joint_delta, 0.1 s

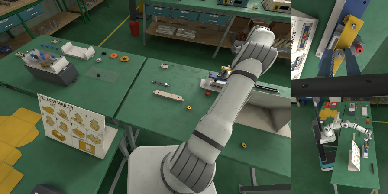R joints 39 57 48 0 74 43, 627 -453 207, 1 0 -100, 99 14 1, 20. Torso joints 591. Base. Head -2 53. Camera -3 147 764, 60 -2 -80, -4 -100 0

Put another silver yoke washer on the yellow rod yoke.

R500501499500500500518 B500500500 E501500
